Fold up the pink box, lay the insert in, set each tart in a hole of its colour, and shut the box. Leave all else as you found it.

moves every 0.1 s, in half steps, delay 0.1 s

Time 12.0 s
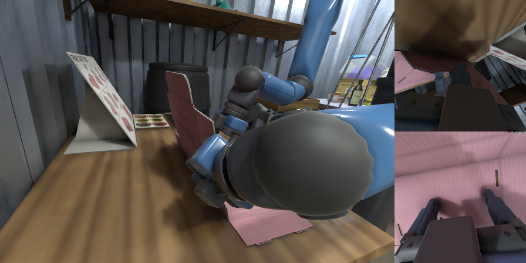C518 R515560368467594487463500593093e594510428 L505547327469557576426435517000e594504317

L534506534472542543500
L535514536470544543500
L533526538469542540500
L529530537472538535500
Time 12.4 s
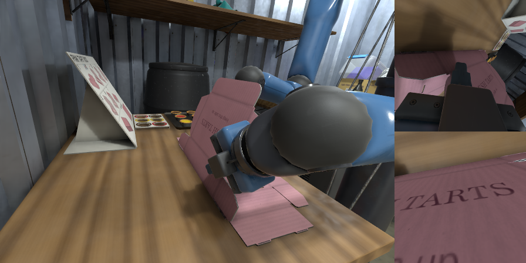C518 R515560368467593487463500593093e594510428 L513547334471563572461423551000e603507323

L520526529484526519500
L505516513500508500500
L479502473518486481500
L453496435527476477500
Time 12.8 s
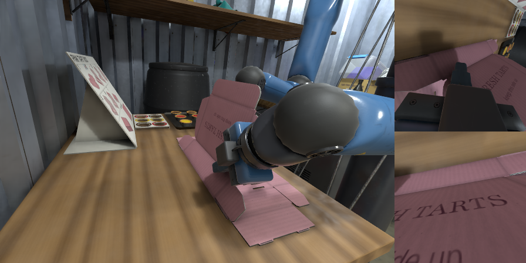C518 R515560368466593487463500593093e594511428 L516550338471567568484426566000e606509325

L438510405515490499500
L443522392491506523500
L480518391464508525500
L513506402449502518500
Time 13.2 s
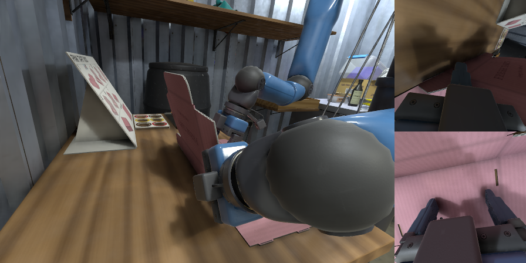C518 R515560368467594487463500593093e594511428 L505551319466560573479420556000e593502314

L514502444463498509500
L504504482
hold
hold
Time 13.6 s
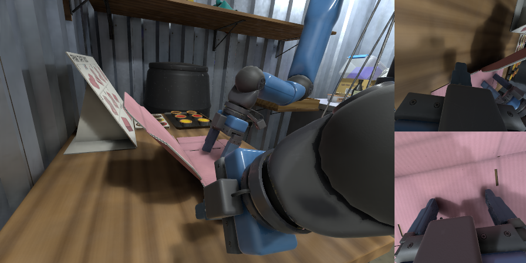C518 R515560368467593487463500593093e593510428 L507551306461572557485434574000e597504315

hold
L496502499
hold
L496504499
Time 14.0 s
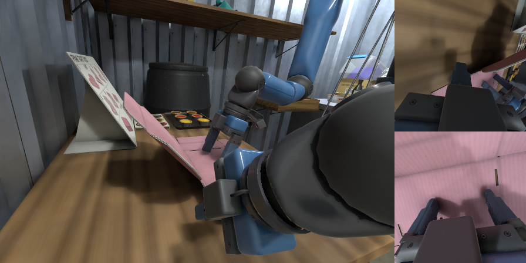C518 R515560368467594487463500593093e594510428 L507551306461573557485434574000e598504315

hold
hold
L498508502
L502526519500502500500
L511540537
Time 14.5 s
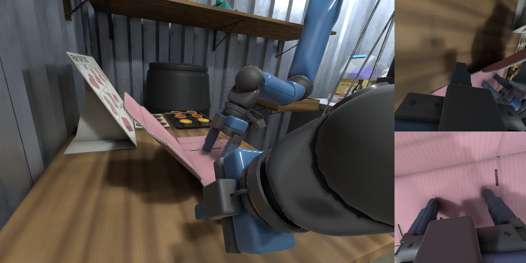C518 R515560368467594487463500593093e594510428 L507551307461573556485434574000e598504315

L528522531500502500500
L543496519
L546478522500500500500
L542470535
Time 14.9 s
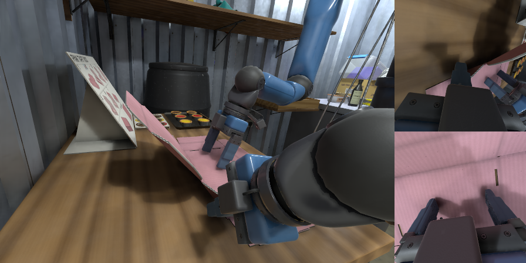C518 R515560368467594487463500593093e594510428 L514555313461573557486435574000e605508320

L524472550
L506478560
L486490565
L473502562
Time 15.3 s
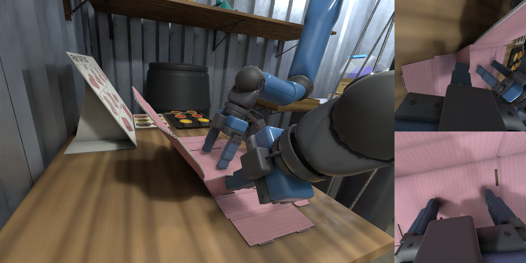C518 R515560368467594487463500593093e593510428 L520549324461573556486435575000e614510327

L458514552
L460516545500502500500
L516492538491512504500
L577466531478524510500
